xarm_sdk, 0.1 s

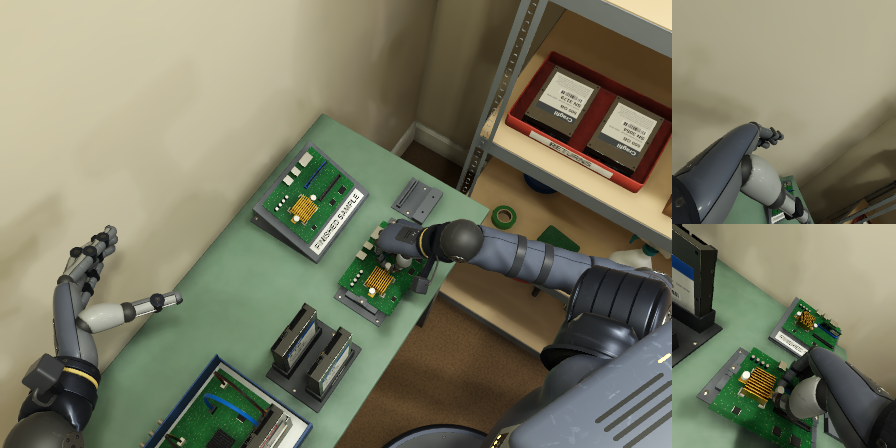R 394 -328 61, 3 9 -100, 100 -9 2, 0, tips 16 36 125, 17 57 125, 6 45 63, -11 43 56, -22 41 51. L 592 9 541, -22 -92 -31, -97 24 0, 96, tips 15 12 123, 21 -106 124, 4 -106 125, -13 -107 122, -28 -104 102. Camera 251 147 1251, 21 -38 -90, -88 -48 0
right.set_servo_cartesian([393.6, -328.2, 60.6, 178.7, -5.1, 84.8])
right.set_gripper_position(1)
right.move_thumb(15.8, 36.3, 124.6)
right.move_index(17.0, 57.5, 125.4)
right.move_middle(6.5, 45.4, 62.9)
right.move_ring(-10.5, 42.9, 56.2)
right.move_little(-21.9, 41.4, 50.9)
left.set_servo_cartesian([592.2, 9.5, 540.7, 179.2, -71.7, -102.9])
left.set_gripper_position(850)
left.move_thumb(15.0, 12.0, 123.1)
left.move_index(21.1, -105.6, 124.2)
left.move_middle(4.0, -106.2, 125.3)
left.move_ring(-12.6, -106.9, 121.5)
left.move_little(-28.1, -104.4, 102.2)

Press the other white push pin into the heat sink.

right.set_servo_cartesian([393.8, -328.1, 55.6, 178.6, -5.1, 84.9])
right.move_thumb(18.9, 52.2, 119.4)
right.move_index(18.8, 43.2, 119.9)
right.move_middle(6.5, 45.0, 62.9)
right.move_ring(-10.8, 43.2, 56.1)
right.move_little(-21.4, 41.2, 51.3)
left.set_servo_cartesian([592.2, 9.3, 540.7, 179.2, -71.7, -102.9])
